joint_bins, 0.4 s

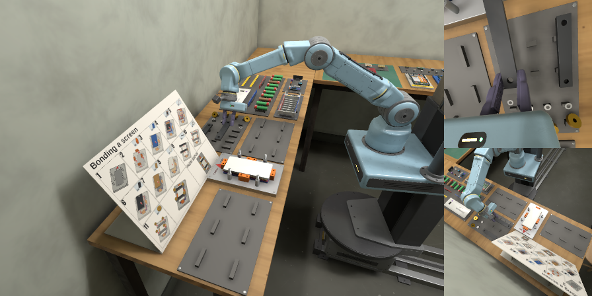R joints -3 53 -3 60 13 77 65, 738 110 68, 9 48 -87, 98 -18 0, 23. Torso joints 425. Base. Camera 582 1012 619, 15 -79 -60, -99 -17 -3

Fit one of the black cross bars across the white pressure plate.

104 94 130 191 151 83 145 53 128 128 128 128
